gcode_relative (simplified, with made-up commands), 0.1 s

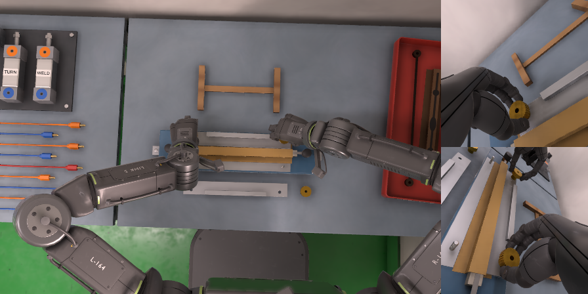R 456 -42 67, 0 -1 -100, 35 94 -1, 20, tips 12 22 104, 20 55 104, 5 56 104, -8 34 48, -18 34 44. L 454 187 68, -1 0 -100, -100 -8 1, 21, tips 12 -23 104, 20 -57 105, 5 -57 105, -8 -34 48, -18 -34 44. Base. Camera 300 108 1240, 11 1 -99, 3 -100 0

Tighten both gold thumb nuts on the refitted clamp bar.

T1 G91 G1 X0.0 Y0.0 Z0.0 A0.3 B0.0 C-8.6 S4.8
T2 G91 G1 X0.1 Y0.3 Z0.8 A0.1 B0.0 C-8.6 S6.7
T2 M100 (thumb) 0.4 -2.7 -1.0
T2 M100 (index) -0.2 1.8 -0.1
T2 M100 (middle) 0.1 1.6 -1.1
T2 M100 (ring) -1.0 -0.2 -0.3
